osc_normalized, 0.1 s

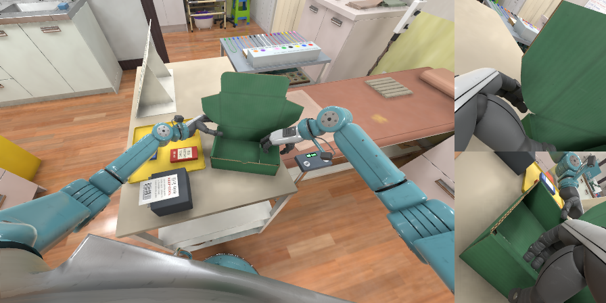R 536 -80 58, 17 4 -98, -3 100 4, 41, tips 15 18 124, 21 75 125, 4 75 125. L 597 139 72, 13 -96 -27, -97 -18 18, 60, tips 16 -9 124, 21 -84 126, 4 -84 125. Base. Head 12 54. Camera 145 15 554, 57 12 -81, 21 -98 0

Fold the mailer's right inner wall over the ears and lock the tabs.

[0.001, -0.001, -0.022, -0.022, 0.000, -0.005, 0.26, 0.000, 0.013, 0.000, -0.006, 0.007, 0.002, 0.000, -0.016, 0.000, 0.000, 0.000, 0.000, 0.000, 0.000, 0.000, -0.18, 0.000, 0.000, 0.000, 0.000, 0.000, 0.000, 0.000, 0.000, 0.000, 0.000, 0.000, 0.000, 0.000, 0.000]
